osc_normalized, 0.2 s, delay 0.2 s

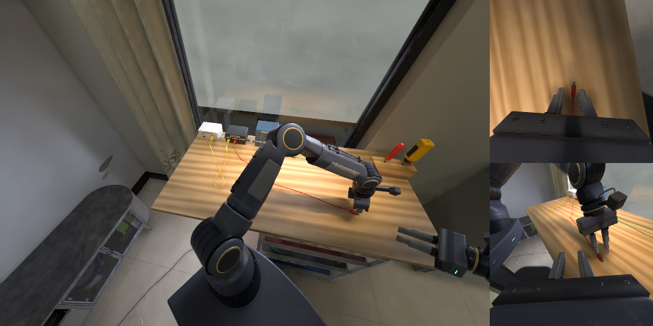R 512 -158 163, -9 91 -41, 100 9 -2, 24. L 603 -41 65, 25 -28 -93, -92 -35 -14, 29. Base. Camera 28 56 703, 46 49 -74, 73 -69 0

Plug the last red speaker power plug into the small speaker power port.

[0.177, 0.055, 0.000, 0.040, -0.003, 0.132, 0.56, -0.001, -0.002, 0.002, 0.000, 0.000, 0.000, 0.48, 0.000, 0.000, 0.000]
